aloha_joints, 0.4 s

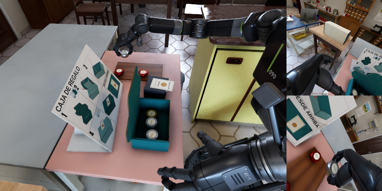R joints 57 49 -41 68 41 -64 1, 619 -490 129, 2 -33 -94, 100 4 0, 48, tips 15 15 124, 24 79 126, 6 79 125, -10 41 57, -21 41 52. L joints 49 63 -17 131 65 -90 107, 440 247 336, 33 -65 -68, -76 -61 21, 96, tips 15 12 123, 21 -106 124, 4 -106 125, -13 -107 122, -28 -104 102. Torso joints 307. Base. Camera 523 415 687, -1 -70 -71, -100 3 -2
[0.856, 1.094, -0.290, 2.287, 1.141, -1.575, 1.859, 1.00, 0.015, 0.012, 0.123, 0.021, -0.106, 0.124, 0.004, -0.106, 0.125, -0.013, -0.107, 0.122, -0.028, -0.104, 0.102, 1.002, 0.860, -0.717, 1.191, 0.723, -1.119, 0.017, 0.51, 0.015, 0.015, 0.124, 0.024, 0.079, 0.126, 0.006, 0.079, 0.125, -0.010, 0.041, 0.057, -0.021, 0.041, 0.052, 0.307, 0.000, 0.000, 0.000]

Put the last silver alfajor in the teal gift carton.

[0.857, 1.093, -0.290, 2.286, 1.140, -1.575, 1.859, 1.00, 0.015, 0.012, 0.123, 0.021, -0.106, 0.124, 0.004, -0.106, 0.125, -0.013, -0.107, 0.122, -0.028, -0.104, 0.102, 0.838, 0.973, -0.697, 1.638, 0.680, -1.268, 0.280, 0.35, 0.015, 0.030, 0.122, 0.023, 0.072, 0.124, 0.006, 0.071, 0.123, -0.011, 0.042, 0.056, -0.021, 0.041, 0.052, 0.307, 0.000, 0.000, 0.000]
